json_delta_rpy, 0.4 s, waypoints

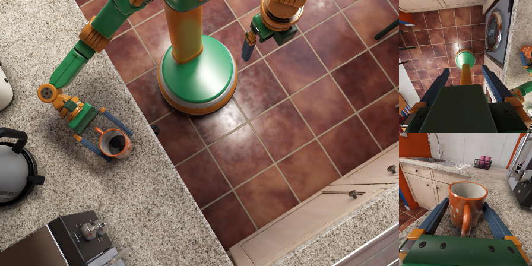R 294 -430 951, 91 35 -21, 36 -93 1, 80. L 328 -32 1232, 0 0 -100, 0 -100 0, 80. Camera 511 -303 1972, -13 8 -99, 52 85 0

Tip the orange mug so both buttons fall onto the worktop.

{"right": {"position": {"x": 0.6, "y": -0.1, "z": 0.7}, "rotation": {"roll": 0.1, "pitch": 0.1, "yaw": 0.0}, "grip": 0.75}, "left": {"position": {"x": 0.1, "y": -0.1, "z": -0.1}, "rotation": {"roll": -0.1, "pitch": -0.1, "yaw": 0.0}}}
